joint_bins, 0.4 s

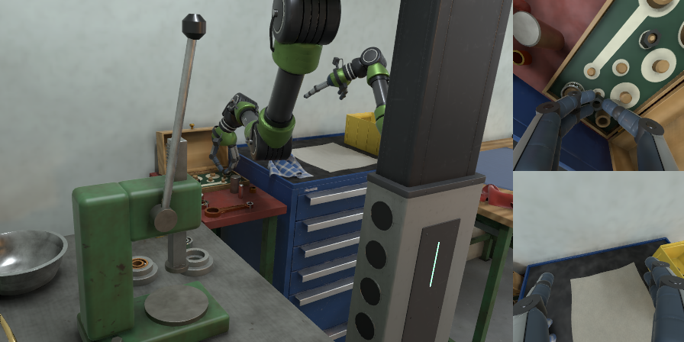R joints 19 13 123 49 -93 81, 627 -299 1192, 76 -9 -64, -12 -99 0, 126, tips 0 -75 146, 12 74 147, -12 74 147. L joints -17 24 76 -30 -77 -126, 641 104 946, -4 -3 -100, 80 60 -5, 10, tips 0 14 144, 12 -13 146, -12 -14 146. Torso joints 735. Base. Camera -764 840 1489, 80 -50 -33, -51 -86 6

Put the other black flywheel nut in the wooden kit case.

128 128 128 128 128 128 255 128 128 128 128 128 128 128 128 128 128 128 127 128 129 128 0 128 128 128 128 128 128 128 128 128 128 128 128 128
